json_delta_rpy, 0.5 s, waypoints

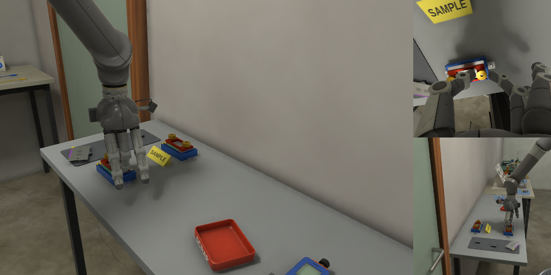R 495 260 59, 0 0 -100, 3 -100 0, 27, tips 0 -26 176, 30 109 169, 0 24 178, -30 109 169. Camera 375 -474 457, 41 82 -41, 90 -43 4

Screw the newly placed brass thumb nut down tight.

{"arm": {"position": {"x": 0.1, "y": 0.5, "z": -0.9}, "rotation": {"roll": 0.2, "pitch": 0.2, "yaw": 50.3}, "thumb": {"thumb_x": 0.0, "thumb_y": -0.2, "thumb_z": -0.1}, "index": {"index_x": 0.0, "index_y": 14.7, "index_z": -11.5}, "middle": {"middle_x": 0.0, "middle_y": 0.0, "middle_z": -0.1}, "ring": {"ring_x": 0.0, "ring_y": 15.1, "ring_z": -12.8}}}
